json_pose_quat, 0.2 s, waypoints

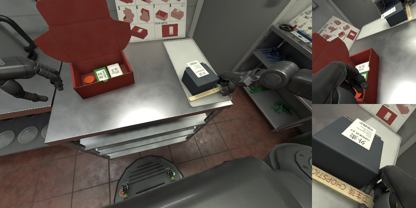R 374 -429 813, -1 13 -99, 100 8 0, 9, tips 18 30 106, 18 63 108, 6 45 63, -10 43 56, -22 42 51. L 411 199 974, 9 -11 -99, -57 81 -14, 32, tips 15 -23 124, 21 -70 125, 4 -71 125, -13 -71 121, -27 -73 109. Base. Head -17 52. Camera 134 -23 1261, 47 -18 -86, -29 -96 4
{"right": {"position": [0.374, -0.429, 0.813], "rotation": [0.050, -0.678, -0.732, -0.045], "gripper": 0.009, "thumb": [0.018, 0.030, 0.106], "index": [0.018, 0.063, 0.108], "middle": [0.006, 0.045, 0.063], "ring": [-0.010, 0.043, 0.056], "little": [-0.022, 0.042, 0.051]}, "left": {"position": [0.411, 0.199, 0.974], "rotation": [0.024, -0.303, 0.951, -0.067], "gripper": 0.032, "thumb": [0.015, -0.023, 0.124], "index": [0.021, -0.070, 0.125], "middle": [0.004, -0.071, 0.125], "ring": [-0.013, -0.071, 0.121], "little": [-0.027, -0.073, 0.109]}, "base": [0.000, 0.000, 0.000], "head": [-0.296, 0.899]}

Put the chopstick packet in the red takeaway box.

{"right": {"position": [0.374, -0.430, 0.823], "gripper": 0.007, "thumb": [0.018, 0.030, 0.105], "index": [0.018, 0.060, 0.106], "middle": [0.006, 0.045, 0.066], "ring": [-0.010, 0.042, 0.058], "little": [-0.022, 0.041, 0.053]}, "left": {"rotation": [0.023, -0.302, 0.950, -0.068], "middle": [0.004, -0.070, 0.125]}}
